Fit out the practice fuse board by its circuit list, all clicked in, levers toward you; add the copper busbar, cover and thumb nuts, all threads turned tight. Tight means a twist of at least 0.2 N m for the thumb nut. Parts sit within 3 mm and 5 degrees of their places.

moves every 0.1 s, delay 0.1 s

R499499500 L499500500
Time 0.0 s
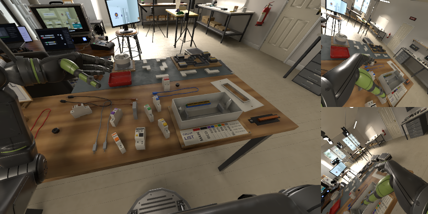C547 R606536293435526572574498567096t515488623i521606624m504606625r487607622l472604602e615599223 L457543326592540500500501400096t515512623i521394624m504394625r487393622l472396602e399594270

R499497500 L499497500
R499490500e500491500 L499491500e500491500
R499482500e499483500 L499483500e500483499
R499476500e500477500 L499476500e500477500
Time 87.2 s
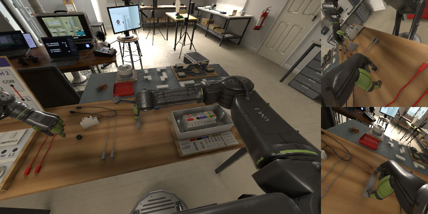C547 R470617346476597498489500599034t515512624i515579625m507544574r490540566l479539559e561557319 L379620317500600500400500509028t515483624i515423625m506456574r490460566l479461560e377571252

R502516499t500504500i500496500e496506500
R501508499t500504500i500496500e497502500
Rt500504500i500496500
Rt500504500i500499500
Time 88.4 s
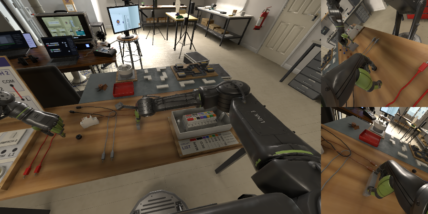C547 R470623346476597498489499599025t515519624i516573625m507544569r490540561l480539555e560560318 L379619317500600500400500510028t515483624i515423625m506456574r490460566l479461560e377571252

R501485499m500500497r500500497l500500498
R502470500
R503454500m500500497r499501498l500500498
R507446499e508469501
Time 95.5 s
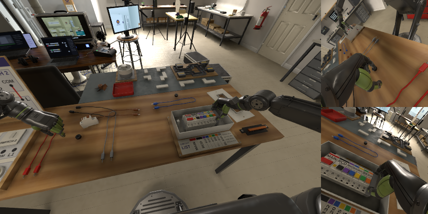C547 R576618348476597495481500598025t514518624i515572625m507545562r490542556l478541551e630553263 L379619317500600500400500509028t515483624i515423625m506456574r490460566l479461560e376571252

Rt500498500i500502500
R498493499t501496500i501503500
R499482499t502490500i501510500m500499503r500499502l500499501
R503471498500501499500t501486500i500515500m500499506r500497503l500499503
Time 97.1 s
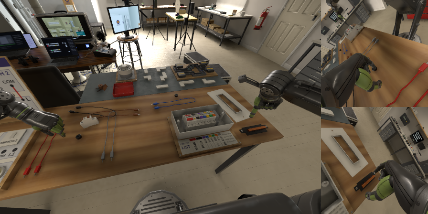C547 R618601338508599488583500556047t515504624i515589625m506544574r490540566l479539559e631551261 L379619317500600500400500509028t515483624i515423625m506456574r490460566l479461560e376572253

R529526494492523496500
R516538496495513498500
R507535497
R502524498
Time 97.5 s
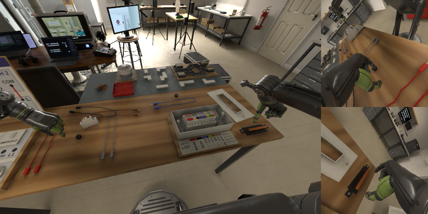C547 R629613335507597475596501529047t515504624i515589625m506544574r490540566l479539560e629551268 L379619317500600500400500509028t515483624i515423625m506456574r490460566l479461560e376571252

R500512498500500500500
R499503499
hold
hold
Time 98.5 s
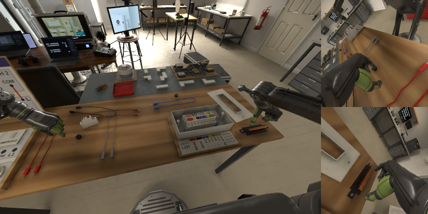C547 R629618335507597475596501529061t515497625i518597626m505549599r490540566l479539560e628552270 L379619317500600500400500509028t515483624i515423625m506456574r490460566l479461560e376571253

Rm502535507
Rm502517500
Rt500499500i500501500
hold
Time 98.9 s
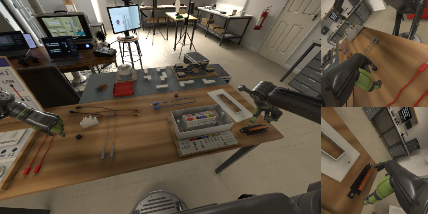C547 R629618335507597475596501529096t515488623i524605624m505603625r490540566l479539560e628552270 L379619317500600500400500510028t515483624i515423625m506456574r490460566l479461560e376571253

Rt500506501i498508496m498509498
Ri499504498m498510497
Rt500505501i500504498m499510497
Ri501507497m500508498
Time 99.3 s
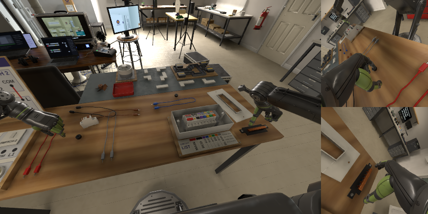C547 R629618335507597475596501529096t515493624i523611622m504613624r490540566l479539560e628552270 L379619317500600500400500510028t515483624i515423625m506456574r490460566l479461560e376571253

Rm500505499
Ri501506497m500504499
Ri501504498m500504499
Ri500504497
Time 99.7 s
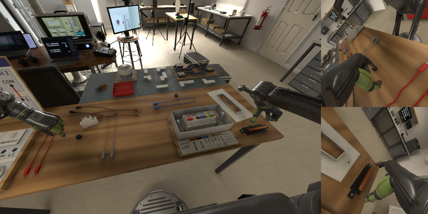C547 R629618335507597475596501529096t515494624i524617619m504620622r490540566l479539560e628552270 L379619317500600500400500510028t515483624i515423625m506456574r490460566l479461560e376571253

Rm500503499
Ri500504498
Ri501504498m500501500
hold
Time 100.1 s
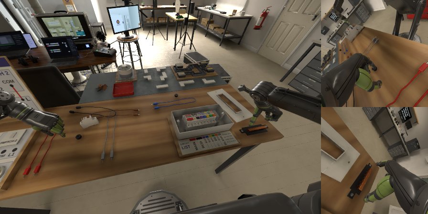C547 R629618335507597475596501529096t515494624i524619618m504625621r490540566l479539560e628552270 L379619317500600500400500509028t515483624i515423625m506456574r490460566l479461560e376571253

Ri500504497
R500501499i500506495
R502506500i500507494
R505513500500500499500i501510492
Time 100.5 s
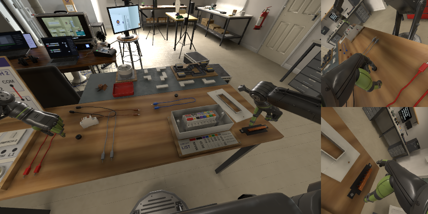C547 R629618335507597475596501529096t515494624i524624615m504625621r490540566l479539560e628552270 L379619317500600500400500509028t515483624i515423625m506456574r490460566l479461560e376571253

R506520500500501499500i501511491
R506524500i501508493
R504521500
R501516499
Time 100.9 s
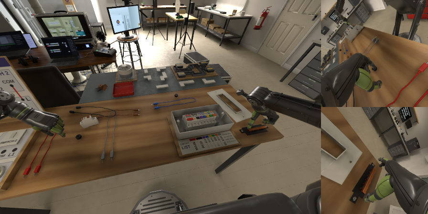C547 R632626336507597475596500528096t515494624i525637604m504625621r490540566l479539560e627554272 L379619317500600500400500509028t515483624i515423625m506456574r490460566l479461560e376571253

R501510499
R503504499
hold
R501499499
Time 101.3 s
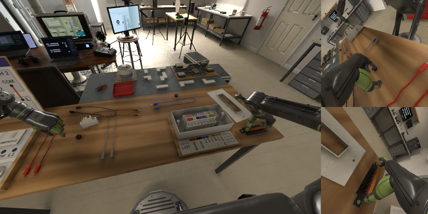C547 R632631336507597475596500528096t515494624i526638603m504625621r490540566l479539560e627555273 L379619317500600500400500510028t515483624i515423625m506456574r490460566l479461560e376571252

hold
hold
Rm500489503
Rm500483506
Rm500484505
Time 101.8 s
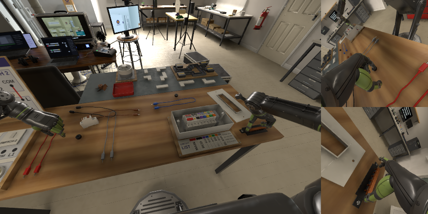C547 R633632336507597475596500528096t515494624i526638603m504619623r490540566l479539560e627555273 L379619317500600500400500509028t515483624i515423625m506456574r490460566l479461560e376571252

Rm499487502
Rm499485502
Rt500504501m499483502
Rt499509502m500483502
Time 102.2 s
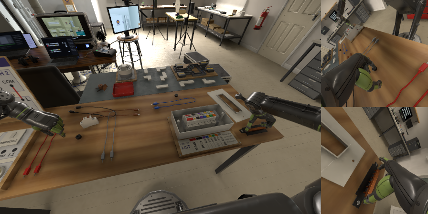C547 R633632336508597475596500528096t515489623i526638603m503608626r490540566l479539560e627555273 L379619317500600500400500509028t515483624i515423625m506456574r490460566l479461560e376571252

Rt499514503m501483501
Rt498520504m502483501
Rt497522504
hold
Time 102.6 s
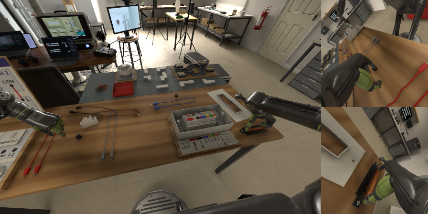C547 R633631336508597475596500528096t515489623i526638603m503606626r490540566l479539560e627555273 L379619317500600500400500510028t515483624i515423625m506456574r490460566l479461560e376571252

hold
R500486499
R500471499
R500456500
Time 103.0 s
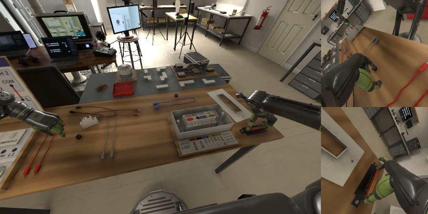C547 R633628336507597475596500528096t514490624i526638603m504607626r490540566l479539560e627555272 L379619317500600500400500509028t515483624i515423625m506456574r490460566l479461560e376571252

R496447500
R483448499
R467456498e497490509 Le501501501
R452473499
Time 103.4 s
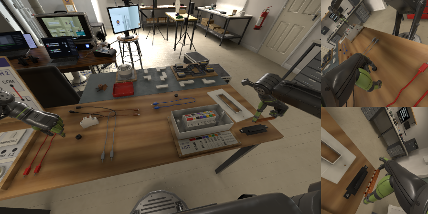C547 R628607336507597476596500528096t514490624i526638603m504607626r490540566l479539560e628552269 L379619317500600500400500509028t515483624i515423625m506456574r490460566l479461560e376571253

R443489499
R438498498
R438499498499500500500e480496534 Le500500501
R438500497e475486537
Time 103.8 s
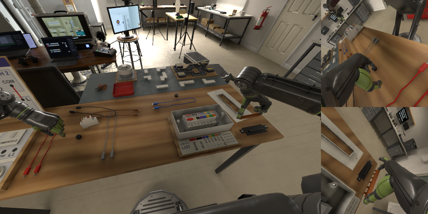C547 R604603336508597476596500528096t514490624i526638603m504607626r490540566l479539560e624550278 L379619317500600500400500510028t515483624i515423625m506456574r490460566l479461560e376571253

R439499497e472481537
R439499497e465482539
R440500498499499501500e461479537
R445501498e460476532
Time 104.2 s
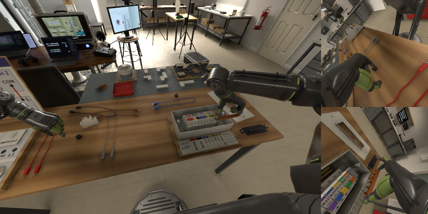C547 R581603335508597475596499528096t514490624i526638603m504607626r490540566l479539560e612543294 L379619317500600500400500509028t515483624i515423625m506456574r490460566l479461560e376571252

R453501498e460474526
R467503498e468480518
R480504498e478487511
R491503499e488495506
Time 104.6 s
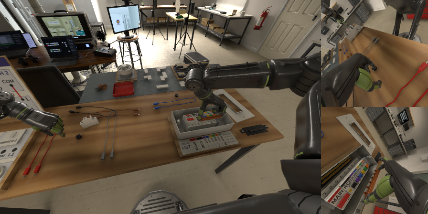C547 R560604334508596475596500529096t514490624i526638603m504607626r490540566l479539560e597533305 L379619317500600500400500509028t515483624i515423625m506456574r490460566l479461560e377571252

Re495497502
hold
hold
hold
hold
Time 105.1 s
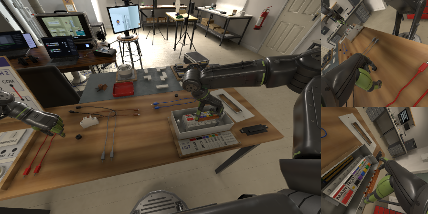C547 R558605335507596475596500529096t514490624i526638603m504607626r490540566l479539560e593531307 L379619317500600500400500509028t515483624i515423625m506456574r490460566l479461560e376571252

R502500499
hold
hold
hold
R505506500501500500500
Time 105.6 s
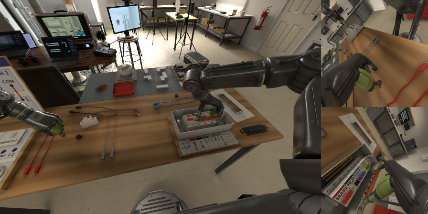C547 R558605335507596475596500529096t514490624i526638603m504607626r490540566l479539560e593532307 L379619317500600500400500509028t515483624i515423625m506456574r490460566l479461560e376571252

R509512501502501500500
R512518501
R512520502502500500500
R508518501
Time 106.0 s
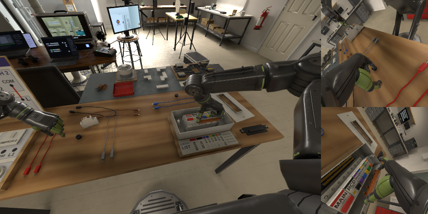C547 R562611335507597476596500528096t514490624i526638603m504607626r490540566l479539560e595534306 L379619317500600500400500510028t515483624i515423625m506456574r490460566l479461560e376571252

R503512500
R501506499
hold
hold
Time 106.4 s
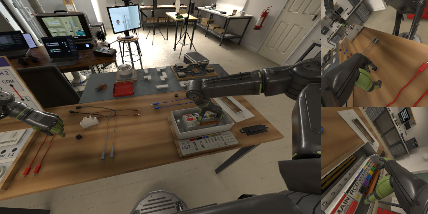C547 R563616336507597477596499528096t514490624i526638603m504607626r490540566l479539560e596537307 L379619317500600500400500510028t515483624i515423625m506456574r490460566l479461560e376571252

hold
R500499499498499500500
R498499499496499499500
R499501500497499499500
R500502499
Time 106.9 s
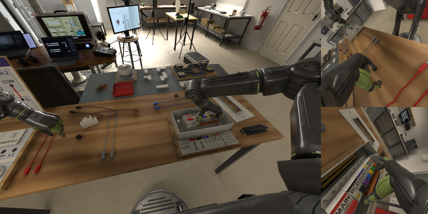C547 R562616336509596474596499530096t514490624i526638603m504607626r490540566l479539560e595537307 L379619317500600500400500509028t515483624i515423625m506456574r490460566l479461560e376571252

R501503499
R501503499
R501503499
R501503500t504507501
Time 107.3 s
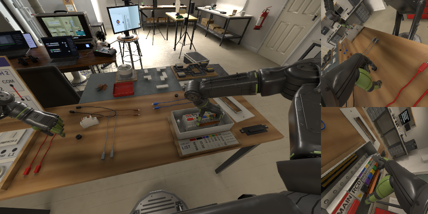C547 R562617336509596474595500530096t512490623i526638603m504608626r490540566l479539560e594538308 L379619317500600500400500510028t515483624i515423625m506456574r490460566l479461560e376571252

Rt507508502
R501502500t509510502
R500502499t509515503
Rt506519504
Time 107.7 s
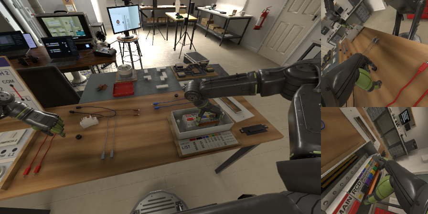C547 R563618336509596474595500530096t516488623i526638603m503606626r490540566l479539560e594539308 L379619317500600500400500510028t515483624i515423625m506456574r490460566l479461560e376571252

Rt504518504
hold
R500500500
R500494499
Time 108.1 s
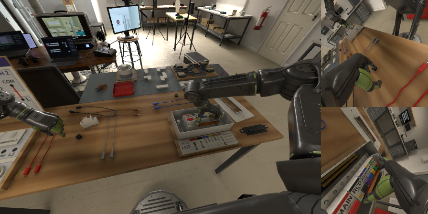C547 R562618336509596474595500530096t519490624i526638603m504607626r490540566l479539560e594539308 L379619317500600500400500510028t515483624i515423625m506456574r490460566l479461560e376571253

R500489499
hold
R501495499
hold
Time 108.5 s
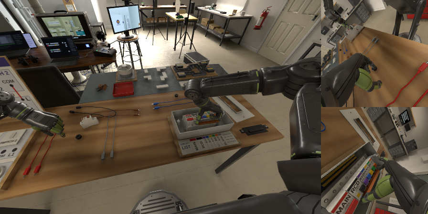C547 R562616336509596474595500530096t522490624i526638603m504607626r490540566l479539560e594538307 L379619317500600500400500510028t515483624i515423625m506456574r490460566l479461560e376571252

hold
R503501496500496500500
R504503494500493500500
R503503495500495500500
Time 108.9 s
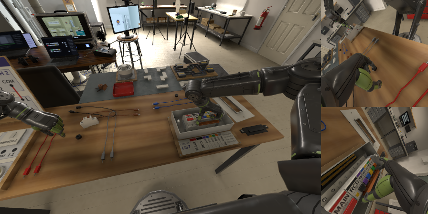C547 R563616335510596474594499533096t522490624i526638603m504607626r490540566l479539560e595537307 L379619317500600500400500509028t515483624i515423625m506456574r490460566l479461560e376571252

R502503497
R501503499
R501503499
R500503500
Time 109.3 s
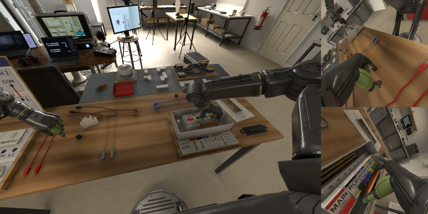C547 R563617334510596474593500536096t521490624i526638603m503607626r490540566l479539560e596538307 L379619317500600500400500509028t515483624i515423625m506456574r490460566l479461560e376571252

R501504500
hold
R501503500500500500500
R500502500
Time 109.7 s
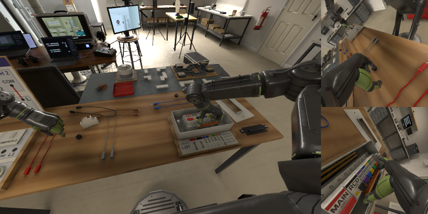C547 R563618334510596474593500536096t518490624i526638603m503607626r490540566l479539560e596539307 L379619317500600500400500510028t515483624i515423625m506456574r490460566l479461560e376571253

hold
hold
R500500499
R500498499e497495501
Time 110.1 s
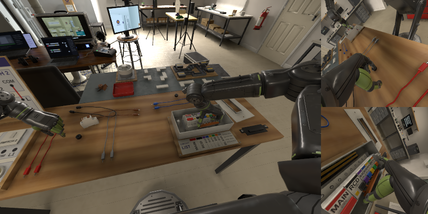C547 R563618334510596474593501537096t518490624i526638603m503607626r490540566l479539560e596539307 L379619317500600500400500510028t515483624i515423625m506456574r490460566l479461560e376571253

R500498499500502500500
R500499499500504500500
hold
hold
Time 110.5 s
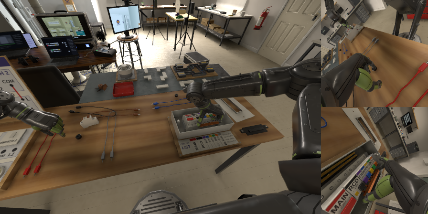C547 R563617334509596474594501534096t520490624i526638603m503607626r490540566l479539560e596537307 L379619317500600500400500510028t515483624i515423625m506456574r490460566l479461560e376571252

R501500499
hold
hold
R500500500
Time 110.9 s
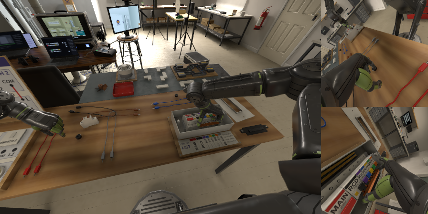C547 R563617334508596473594501533096t520490624i526638603m503607626r490540566l479539560e596537307 L379619317500600500400500510028t515483624i515423625m506456574r490460566l479461560e376571252

R500500501
R500500501
R499500501
hold
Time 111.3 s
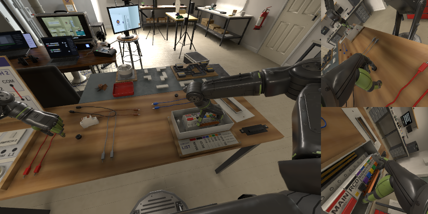C547 R563617334509596473594501533096t520490624i526638603m503607626r490540566l479539560e596537307 L379619317500600500400500509028t515483624i515423625m506456574r490460566l479461560e376571252

R500500500
R501500499500501500500
R500500499
hold
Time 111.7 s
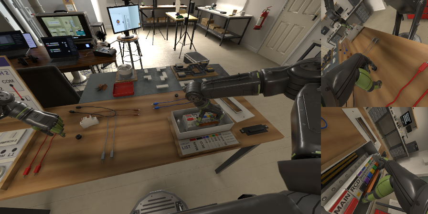C547 R563617335509596473594501533096t522490624i526638603m504607626r490540566l479539560e595537307 L379619317500600500400500510028t515483624i515423625m506456574r490460566l479461560e376571252

hold
hold
R500500498
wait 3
R501501499500500501500
R501501499499499502500
R501502499
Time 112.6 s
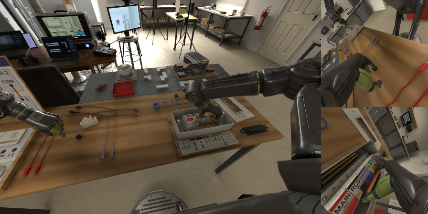C547 R562618335508596473594501533096t522491624i526638603m503607626r490540566l479539560e595538307 L379619317500600500400500510028t515483624i515423625m506456574r490460566l479461560e376571252

R501502499499499502500
R502503499
hold
hold
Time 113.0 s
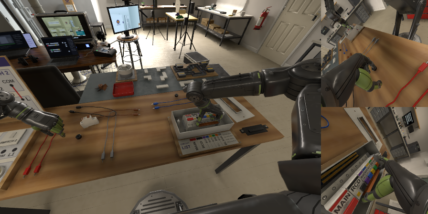C547 R563618335507596473594503534096t523490624i526638603m504607626r490540566l479539560e596538307 L379619317500600500400500509028t515483624i515423625m506456574r490460566l479461560e376571252

hold
Rt496495498m500510498
Rt496491496m500515496
Rt495493497m500517494
Rm500512496
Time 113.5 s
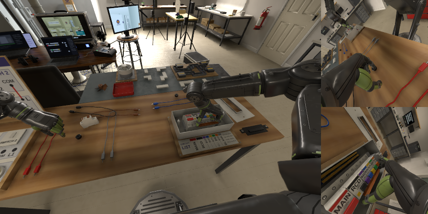C547 R563619335507596472594503534096t519485622i526638603m504618623r490540566l479539560e596538307 L379619317500600500400500510028t515483624i515423625m506456574r490460566l479461560e376571252

Rt498502501m500501500
Rt499505502m500496502
Rt500505502
hold
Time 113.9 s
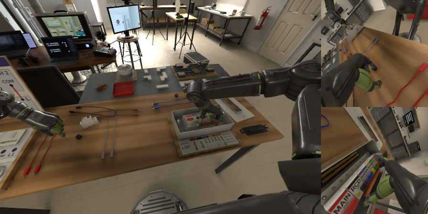C547 R563619335507596472594503534096t517486622i526638603m504622622r490540566l479539560e596538307 L379619317500600500400500510028t515483624i515423625m506456574r490460566l479461560e376571252

hold
hold
R501496500
R501493500
R501491499
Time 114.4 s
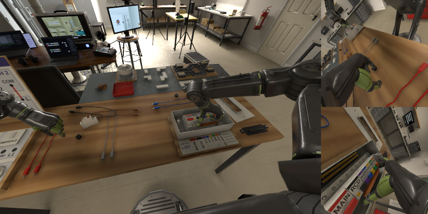C547 R563618335507596472594503534096t517488623i526638603m504621623r490540566l479539560e596538307 L379619317500600500400500509028t515483624i515423625m506456574r490460566l479461560e376571252

R500490499
R500491499
R501494499
R501497499
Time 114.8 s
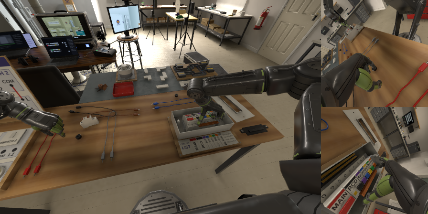C547 R563614335507596472594503534096t517488623i526638603m504621623r490540566l479539560e597536306 L379619317500600500400500510028t515483624i515423625m506456574r490460566l479461560e376571252

hold
R501499499
hold
Rt499492497m500491502
Rt500503501m500483505
Rt501506502m500483504
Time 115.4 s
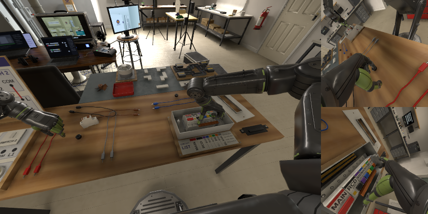C547 R563614335507596472594503534096t517487623i526638603m504619623r490540566l479539560e597536306 L379619317500600500400500509028t515483624i515423625m506456574r490460566l479461560e376571252

Rt502509503m500483503
Rt501506501m500487500
Rt501504500m500490499
Rt500502500m500493498
